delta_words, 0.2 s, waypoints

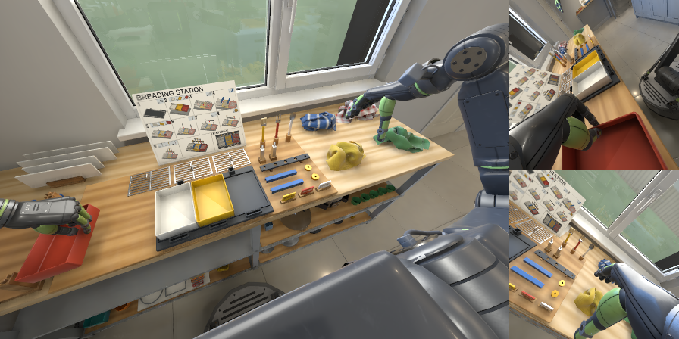R 311 276 413, 0 100 0, -35 0 94, 96, tips 15 -12 123, 21 106 124, 4 106 125, -13 107 122, -28 104 102. L -469 461 183, 0 100 1, -87 0 -49, 0, tips 14 -40 123, 17 -51 124, 6 -44 65, -10 -41 58, -21 -41 52. Base. Camera 1370, 0 75 66, 100 0 0

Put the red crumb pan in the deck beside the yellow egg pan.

R tipaway 0 L up 5 tipaway 0 open 1t506467482i507531481m500500498r499500499l500500499 B500500500
